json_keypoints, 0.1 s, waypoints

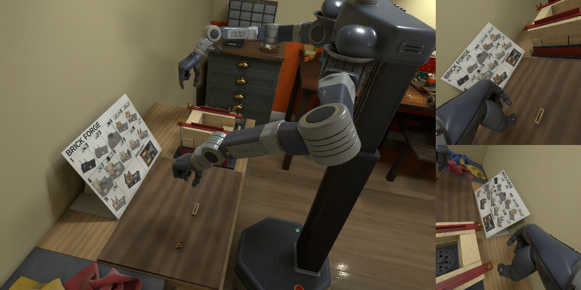R 600 -147 286, -1 4 -100, 71 70 2, 28, tips 16 17 125, 15 77 126, 6 43 74, -10 40 66, -22 39 60. L 457 319 175, 0 0 -100, -86 52 0, 10, tips 15 -29 124, 15 -64 126, 6 -43 74, -10 -40 66, -21 -39 59. Base. Camera 279 982 832, 12 -80 -59, -98 -20 8
{"right": {"points": [601.0, -152.2, 405.9, 582.7, -164.0, 285.5, 616.7, -130.4, 286.5], "thumb": [15.5, 17.3, 124.6], "index": [15.3, 76.9, 125.6], "middle": [6.5, 43.2, 74.3], "ring": [-9.6, 40.4, 65.7], "little": [-21.6, 39.2, 59.7]}, "left": {"points": [456.7, 319.5, 295.0, 443.9, 327.0, 175.0, 469.6, 311.5, 175.1], "thumb": [15.0, -28.6, 124.1], "index": [15.2, -64.0, 125.5], "middle": [6.3, -43.2, 74.2], "ring": [-9.6, -40.0, 65.6], "little": [-21.0, -39.1, 59.5]}, "base": [0.0, 0.0, 0.000]}

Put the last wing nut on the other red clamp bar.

{"right": {"points": [600.7, -151.5, 407.0, 582.8, -164.2, 286.6, 616.9, -130.5, 287.5], "thumb": [15.6, 18.0, 124.6], "index": [14.8, 76.7, 124.8], "middle": [6.5, 44.0, 73.6], "ring": [-9.6, 39.6, 65.6], "little": [-21.4, 39.5, 59.1]}, "left": {"points": [458.7, 360.5, 265.0, 449.6, 365.1, 145.0, 467.3, 355.8, 145.0], "thumb": [16.5, -38.0, 121.1], "index": [17.1, -53.1, 122.0], "middle": [6.3, -43.3, 73.7], "little": [-20.9, -39.1, 58.5]}, "base": [0.0, -0.4, 0.000]}
